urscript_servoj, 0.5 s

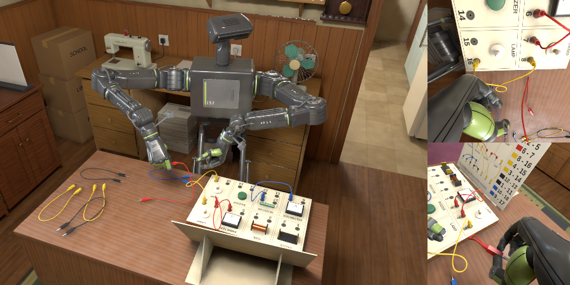R joints 113 63 -118 117 95 -44 43, 439 -175 951, -24 32 -92, 94 30 -14, 1, tips 18 35 106, 19 56 107, 7 45 63, -10 43 56, -22 42 51. L joints 97 31 -104 122 79 -45 -151, 398 -59 941, 32 -89 -33, 20 -27 94, 12, tips 14 -28 125, 15 -66 126, 6 -43 74, -10 -40 66, -21 -39 59. Torso joints 379. Base. Camera 1494 65 1827, -81 -6 -58, -8 100 1
servoj([1.9804, 1.0950, -2.0578, 2.0422, 1.6499, -0.7665, 0.7521]) # right
rq_move(253) # right
set_thumb([0.018, 0.035, 0.106]) # right
set_index([0.019, 0.056, 0.107]) # right
set_middle([0.007, 0.045, 0.063]) # right
set_ring([-0.010, 0.043, 0.056]) # right
set_little([-0.022, 0.042, 0.051]) # right
servoj([1.6977, 0.5437, -1.8219, 2.1264, 1.3704, -0.7843, -2.6370]) # left
rq_move(224) # left
set_thumb([0.014, -0.028, 0.125]) # left
set_index([0.015, -0.066, 0.126]) # left
set_middle([0.006, -0.043, 0.074]) # left
set_ring([-0.010, -0.040, 0.066]) # left
set_little([-0.021, -0.039, 0.059]) # left
set_torso([0.379])
set_base([0.000, 0.000, 0.0000])

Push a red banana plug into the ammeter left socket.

servoj([1.8801, 0.9885, -2.0857, 2.1013, 1.3884, -0.6692, 1.0327]) # right
rq_move(255) # right
set_thumb([0.019, 0.045, 0.102]) # right
set_index([0.022, 0.044, 0.099]) # right
set_ring([-0.011, 0.042, 0.056]) # right
set_little([-0.021, 0.042, 0.051]) # right
servoj([1.6988, 0.5434, -1.8217, 2.1263, 1.3715, -0.7858, -2.6358]) # left
set_thumb([0.015, -0.028, 0.125]) # left
set_index([0.015, -0.065, 0.126]) # left
set_ring([-0.010, -0.040, 0.065]) # left
set_base([0.000, 0.000, -0.0001])
